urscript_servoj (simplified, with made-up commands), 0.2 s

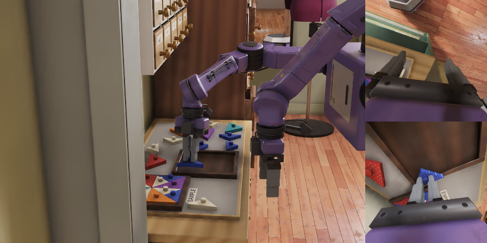R joints 93 19 79 76 -58 -85 15, 573 -16 68, 6 16 -99, -92 40 0, 15. L joints 168 17 -6 129 -13 -46 21, 390 310 124, 0 0 -100, 0 100 0, 94. Torso joints 710. Base. Camera 612 1492 666, -1 -95 -31, -100 2 -2
right: servoj([1.6274, 0.3236, 1.3843, 1.3290, -1.0133, -1.4862, 0.2596])
right: rq_move(216)
left: servoj([2.9311, 0.3017, -0.1105, 2.2446, -0.2199, -0.8035, 0.3719])
left: rq_move(0)
set_torso([0.710])
set_base([0.000, 0.000, 0.0000])

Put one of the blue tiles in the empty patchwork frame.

right: servoj([1.6258, 0.3232, 1.3812, 1.3303, -1.0173, -1.4816, 0.2605])
right: rq_move(220)
left: servoj([2.9320, 0.3014, -0.1107, 2.2453, -0.2200, -0.8033, 0.3720])
set_base([0.000, 0.000, -0.0001])
